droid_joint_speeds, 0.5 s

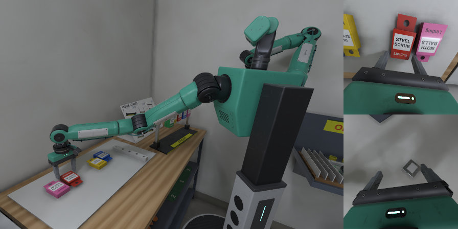R joints 155 34 -121 138 -69 114 -94, 362 -285 552, 25 -78 -57, 25 63 -74, 110. L joints 34 42 102 57 139 91 123, 159 896 46, 0 0 -100, -72 70 0, 65. Torso joints 795. Base. Camera -608 605 608, 91 -27 -31, -25 -96 9

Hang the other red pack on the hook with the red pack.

[0.00, 0.00, 0.00, 0.00, 0.00, 0.00, 0.00, 0.00, -0.01, 0.00, 0.03, -0.05, 0.00, -0.05, 0.02, 0.41, 0.000, 0.000, 0.000, 0.000]
